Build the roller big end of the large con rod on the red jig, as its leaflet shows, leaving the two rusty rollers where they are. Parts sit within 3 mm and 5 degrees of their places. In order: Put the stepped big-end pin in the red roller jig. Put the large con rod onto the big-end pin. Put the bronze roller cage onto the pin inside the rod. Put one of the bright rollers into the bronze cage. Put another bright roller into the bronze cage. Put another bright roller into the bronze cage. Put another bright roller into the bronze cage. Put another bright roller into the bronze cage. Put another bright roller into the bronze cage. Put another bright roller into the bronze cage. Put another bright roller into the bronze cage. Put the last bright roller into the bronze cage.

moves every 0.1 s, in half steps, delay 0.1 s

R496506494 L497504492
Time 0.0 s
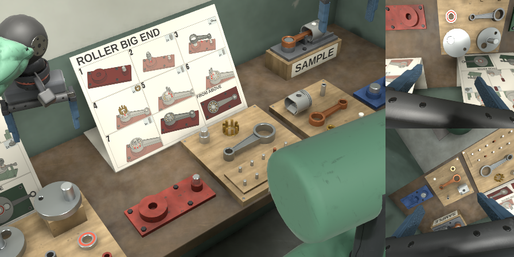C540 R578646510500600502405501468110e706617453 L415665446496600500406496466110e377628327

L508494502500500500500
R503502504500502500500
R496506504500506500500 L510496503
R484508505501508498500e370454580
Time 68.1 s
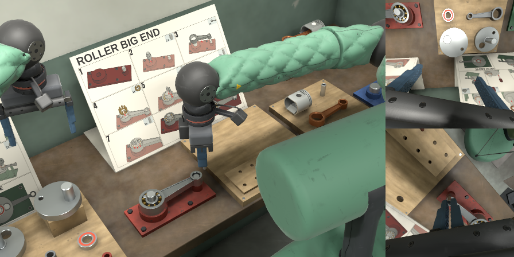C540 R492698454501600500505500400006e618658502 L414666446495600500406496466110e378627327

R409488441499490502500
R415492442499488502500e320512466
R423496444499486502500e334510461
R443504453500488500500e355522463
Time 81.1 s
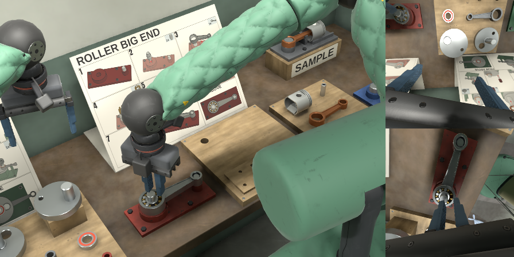C540 R474699439499600500592501460017e603609484 L415666446495600500406495466110e378626327

R609512537501480498500
R608510539501480498500e511554528
R603508540501482498500e510552525
R598508545501484498500e510552525
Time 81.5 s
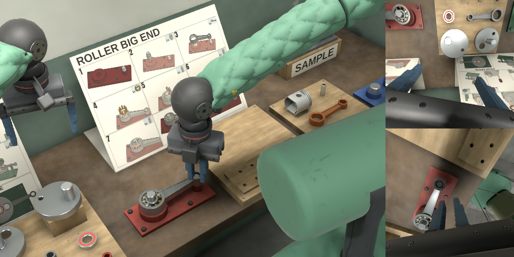C540 R495700447499600500596501471017e622613487 L415665446495600500406495466110e378627327

R597506548499486497500e511548523
R597506551498486499500
R598506549500484500500
R601504548501484498500
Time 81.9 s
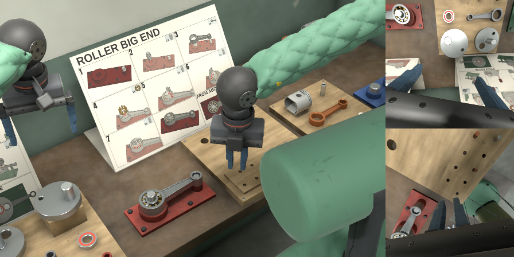C540 R517702457499600500599501483017e649620487 L415665446495600500406496466110e378627327

R599504547501484498500e504534513
R596506546501484498500e503528513
R584506542500486500500e485528517
R568514534500484500500e465526525
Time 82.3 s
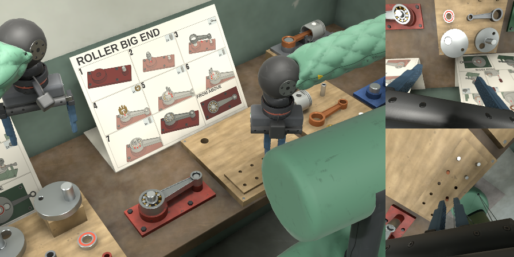C540 R539703466500600500600500496017e674629482 L415665446495600500406496466110e378627327

R547524526501484498500
R523526516501488498500
R509520509501492498500
R503512504
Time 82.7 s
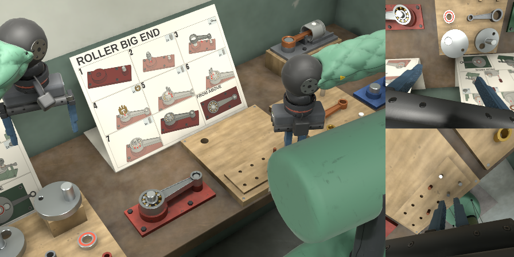C540 R549707472500600500600500508017e685636479 L415665446495600500406496466110e378628327

hold
hold
hold
hold
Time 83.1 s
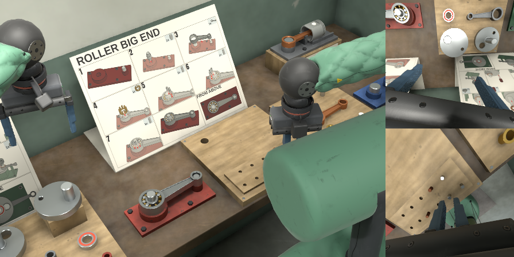C540 R548708472500600500600500509017e685636479 L414666446496600500406496466110e378628327

hold
R508500502
R507502504
hold
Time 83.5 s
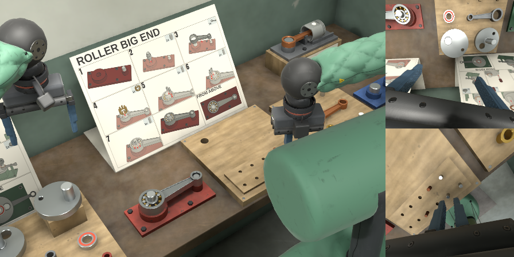C540 R550708471500600501600500509017e686636479 L415665446495600500406495466110e378628327

hold
hold
hold
R504504504
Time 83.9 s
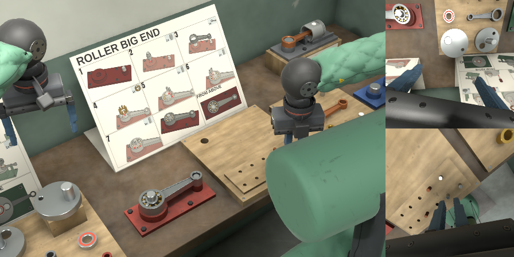C540 R549708472500600501600500509017e685636479 L415666446495600500406496466110e378628327

R502506505
R502512505
R504518506
R504516504
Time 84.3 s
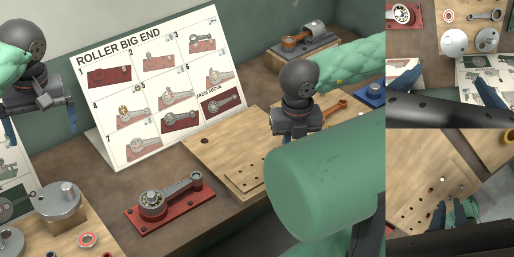C540 R548710472500600501600500509017e685637479 L415665446495600500406496466110e378628327

R505510503
hold
hold
R505502503500500500483
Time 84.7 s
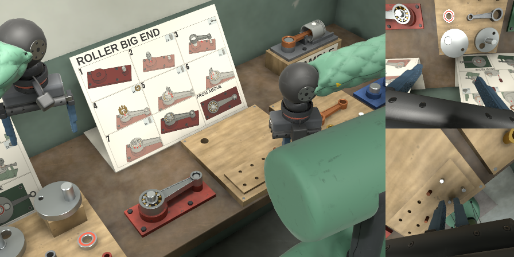C540 R548712473500600501600500509017e684638480 L415665446495600500406496466110e378628327

hold
R505502503
hold
hold
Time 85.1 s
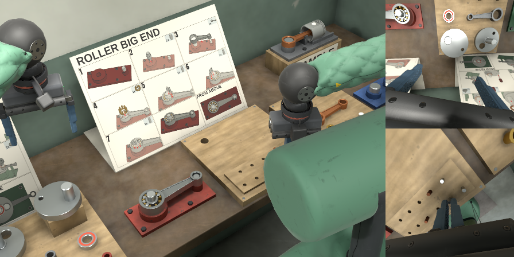C540 R548712473500600501600500509006e684638480 L415665446495600500406496466110e378628327

hold
R505498503
R505488503
R502474501
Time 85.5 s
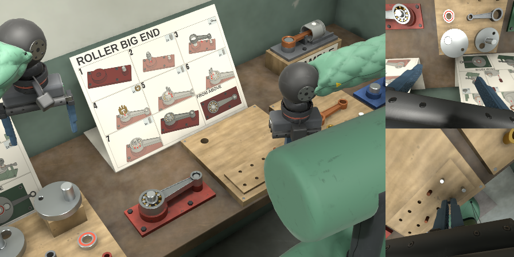C540 R548711473500600501600500509006e685637480 L415665446495600500406496466110e378628327

R491458496e389464543
R478450487e371458547
R449458472e339454558
R421472461e306454566
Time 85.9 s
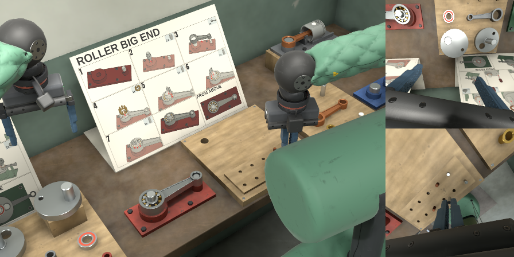C540 R542701469500600501600500508006e677630481 L415665446495600500406496466110e378628327

R409486454e291462565
R405492453e288472557
R406494451e291480547
R411492451499500502500e293488537
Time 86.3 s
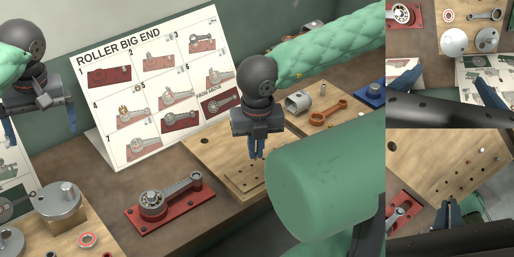C540 R520699459501600501600499508006e652622487 L414666446496600500406496466110e378628327

R413490450e295492529
R413490450e295496520
R412492447
R408490447
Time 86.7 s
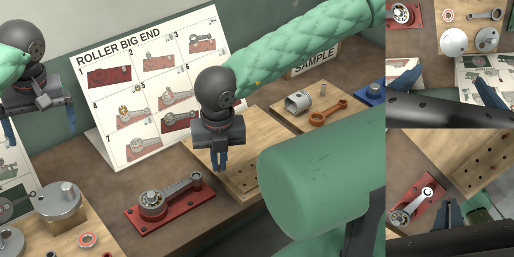C540 R499697448501600500600499508006e627615488 L415666446495600500406495466110e378627327

R406492451
R403494452
R409494454
R420494458
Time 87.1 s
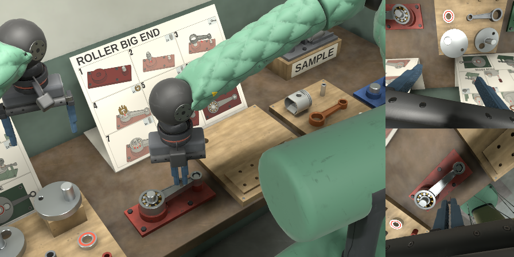C540 R481696439501600500600499509006e608612487 L415665446495600500406495466110e378627327

R437504464
R457514474
R482518482
R504516487
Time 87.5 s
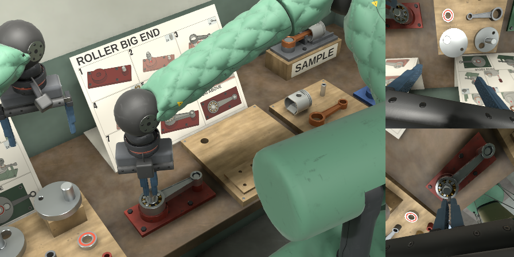C540 R466698434500600500600500507006e591612483 L414666446495600500406496466110e378627327

R513512488
hold
hold
hold
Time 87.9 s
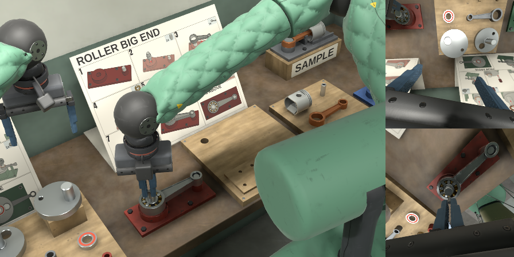C540 R467698434499600500600501507006e590612484 L415665445495600500406495466110e378627327

R512516486
R513524487
R512520490
R509512491
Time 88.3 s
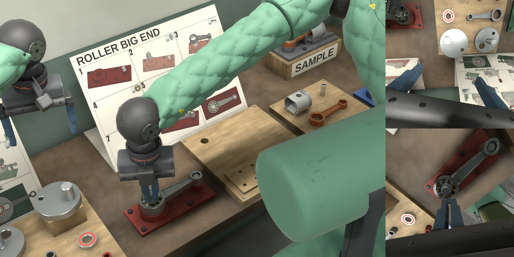C540 R468702433500600500600500508006e590613484 L414666446495600500406496466110e378627327

hold
hold
hold
hold
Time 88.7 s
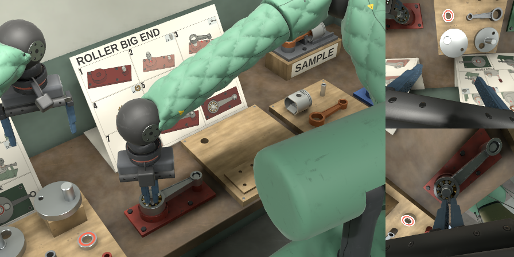C540 R467702433500600500600500507006e590614484 L414666446495600500406495466110e378627327

R508506488
R508510488
R508512488
R507512490
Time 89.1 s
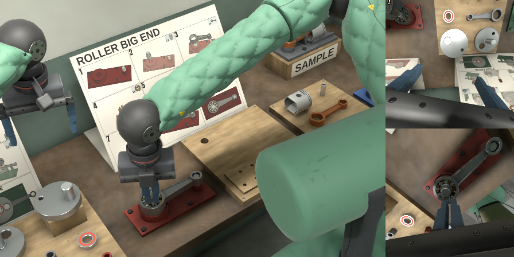C540 R468703433500600500600500508006e589614484 L415665446495600500406495466110e378627327

R507512490
R507512490
R507510490
hold
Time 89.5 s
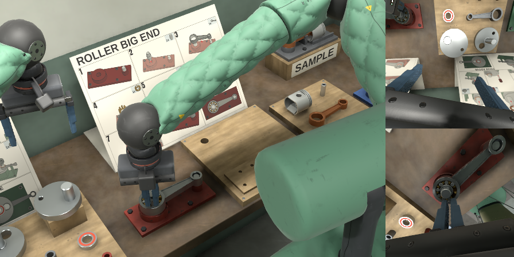C540 R467705433500600500600500508006e589615485 L414666446495600500406496466110e378627327

hold
R508512488
R506522487500496500511
hold
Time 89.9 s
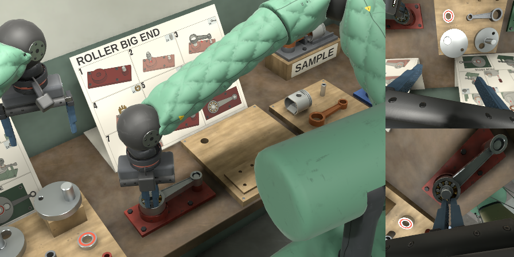C540 R467707433499600500600501508012e588616485 L415665445495600500406495466110e378627327

R507508490
hold
R508500488
R508486488
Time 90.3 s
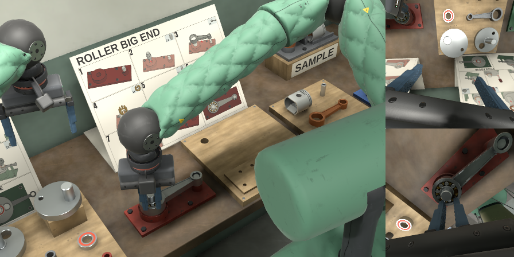C540 R467707433499600500600501508017e588616485 L415666446495600500406496466110e378627327

R512472490
R525466499499490497500
R542468510499484497500
R565482526501480498500
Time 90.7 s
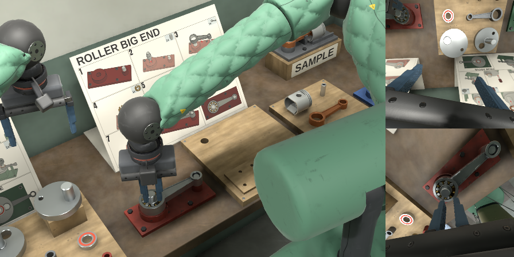C540 R470699435500600500599500513017e594614485 L414666446495600500406496466110e378627327

R584500538500480500500e493552523
R592508544500480500500
R593508547501480498500
R588510544501482498500
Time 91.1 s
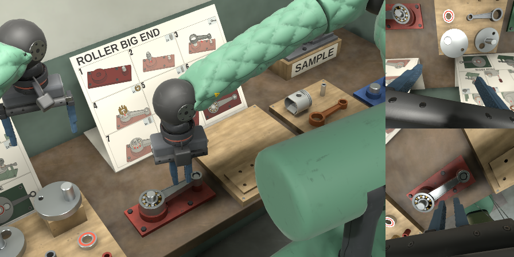C540 R486699445499600500597501525017e611616489 L415665446495600500406495466110e378627327

R586510547501482498500
R582508550499482497500
R582504555499482497500
R583504557500484500500e501542516
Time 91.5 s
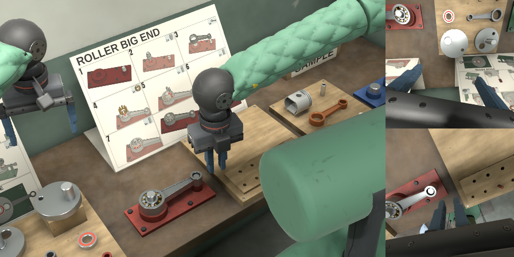C540 R507701457500600500592500540017e638625491 L415665446495600500406496466110e378627327

R584504556500484500500e499538515
R586504556501482498500e496538516
R588504557501482498500e492538516
R586504556500484500500e490536515
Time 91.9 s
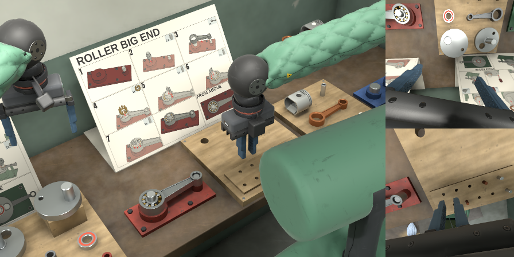C540 R526702469500600500585500552017e662631488 L415665446495600500406496466110e378627327

R584504556500484500500e486532515
R580506554500482500500e480530517
R572508549500482500500e467524521
R556516539501484498500
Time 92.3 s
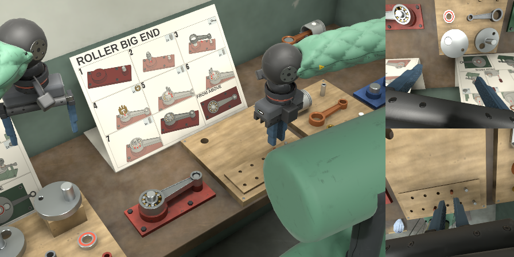C540 R543703479499600500578501563017e681639482 L415665446495600500406496466110e378628327

R536524527501484498500
R517524515500486500500
R507518508500492500500
R505512503500496500500
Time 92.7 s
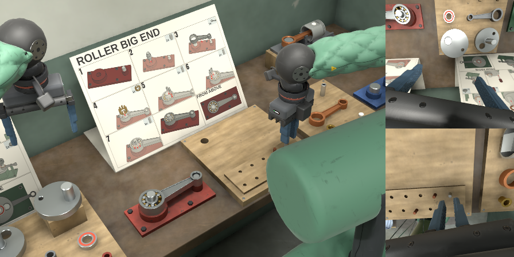C540 R548707483500600500571500570017e685643481 L415665446495600500406496466110e378628327

hold
hold
hold
R507512504
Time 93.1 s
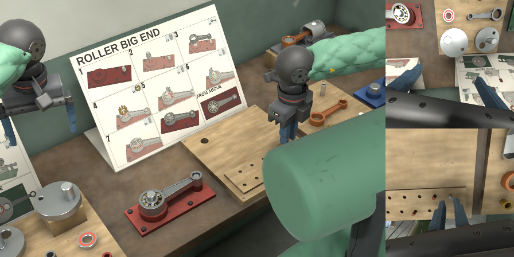C540 R547708483500600500571500571017e686643481 L414666446495600500406496466110e378628327

R506522505
R506520505
R504512504
hold
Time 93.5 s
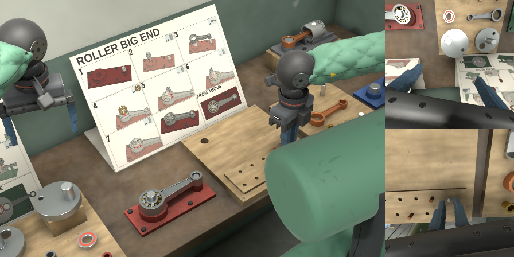C540 R548711483500600500571500571017e686645481 L415665446495600500406496466110e378628327

hold
R504500502500500500483
hold
hold
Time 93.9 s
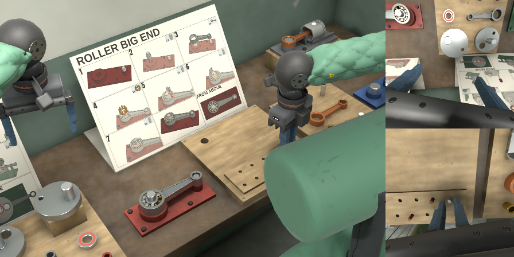C540 R547712483500600500571500571006e685645482 L415666446495600500406496466110e378628327

hold
hold
R505488503
R504472502
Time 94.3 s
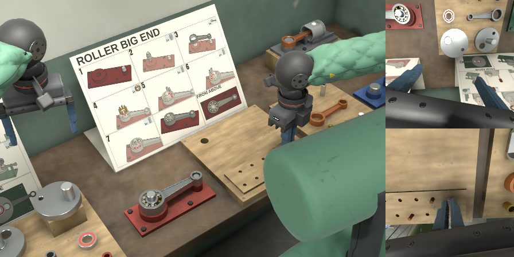C540 R548711483500600500571500571006e685645481 L415665446495600500406496466110e378628327

R494458495
R479450485e369458551
R450458466e340454561
R427474450e309460568
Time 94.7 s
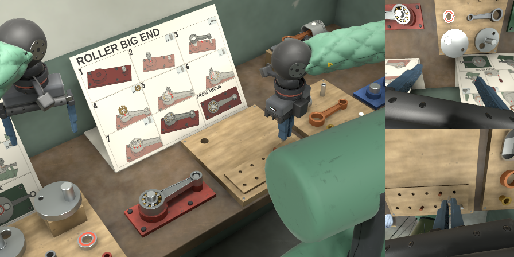C540 R544702481500600500571500571006e683640481 L415665446495600500406496466110e378628327

R412488443e299464567
R411492440
R414492439
R414492439
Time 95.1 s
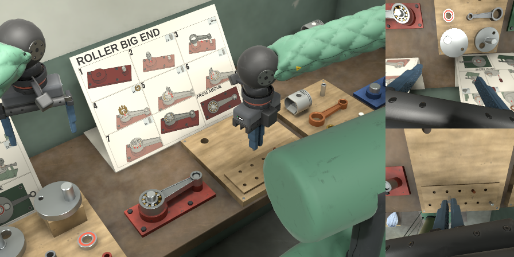C540 R524699468501600500571500571006e662632488 L414666446495600500406496466110e378628327

R419492439e292488532
R418490436e292488523
R418490436
R416492440
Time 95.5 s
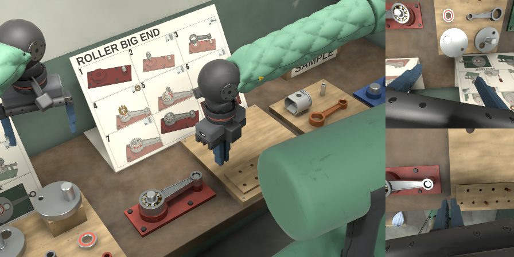C540 R502697453501600500571500571006e631623492 L415666446495600500406496466110e378627327

R411492440
R411492440
R415494442
R425496449e319522481
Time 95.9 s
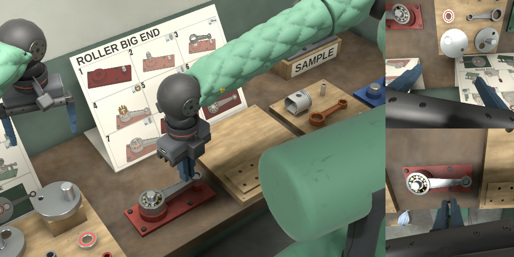C540 R482696440501600500571500571006e607619490 L415666446495600500406496466110e378627327

R441504457
R460512469
R483516480
R502516487
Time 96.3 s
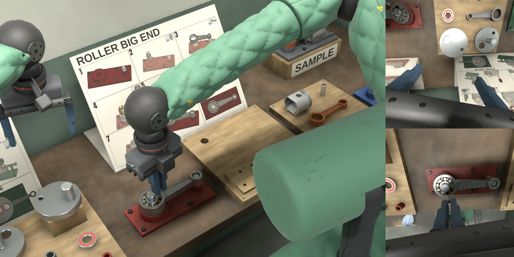C540 R471698435500600500571500570006e595618487 L414666446495600500406496466110e378627327

R511512487
R512508486
hold
hold
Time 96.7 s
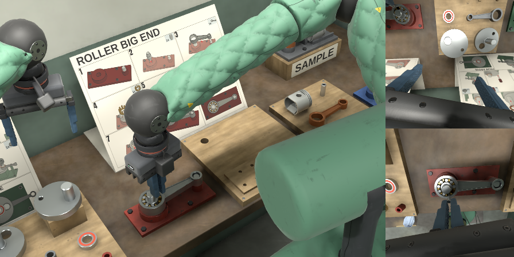C540 R471699434499600500571501570006e594619488 L415665445495600500406495466110e378627327

R505514494
R504520497
R503518495
R504510493
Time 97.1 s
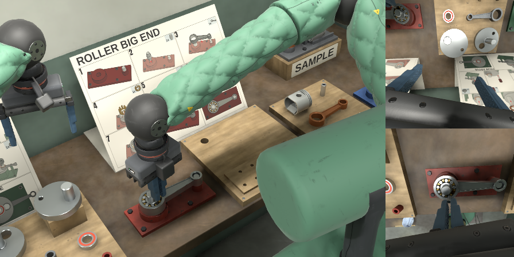C540 R471702435500600500571500570006e593620488 L414666446495600500406496466110e378627327

R506504492
hold
hold
hold
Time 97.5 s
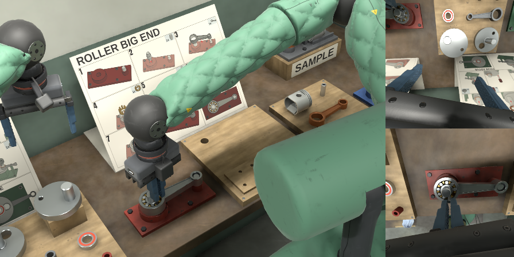C540 R471702435500600500571500570006e594620488 L415666446495600500406495466110e378627327

R509506487
R509510487
R508512488
R505512489501498498500
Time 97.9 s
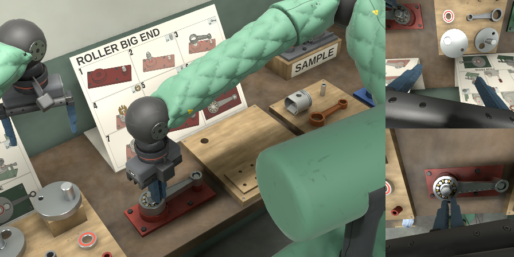C540 R471703434500600500571500570006e593621488 L415665446495600500406495466110e378627327

R504512491
R505514489
hold
hold
